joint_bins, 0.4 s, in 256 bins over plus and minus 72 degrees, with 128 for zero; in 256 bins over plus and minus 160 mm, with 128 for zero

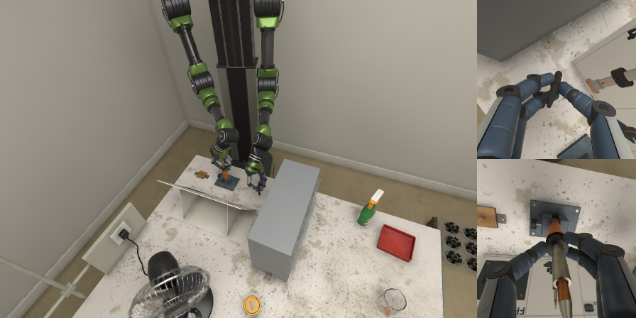R joints -35 31 48 -30 -100 -54, 538 41 915, 1 6 -100, 0 100 6, 20, tips 0 -20 145, 12 17 146, -12 18 146. L joints 3 7 73 38 -38 95, 624 237 884, 40 21 -89, 62 -78 9, 0, tips 0 9 146, 12 -11 147, -12 -3 144. Torso joints 804. Base. Camera 1327 387 1915, -64 -21 -74, -21 97 -10

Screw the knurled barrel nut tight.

136 138 111 174 120 206 10 128 128 128 128 127 128 128 128 128 128 128 128 128 128 128 0 128 128 128 128 128 128 128 128 128 128 128 128 128
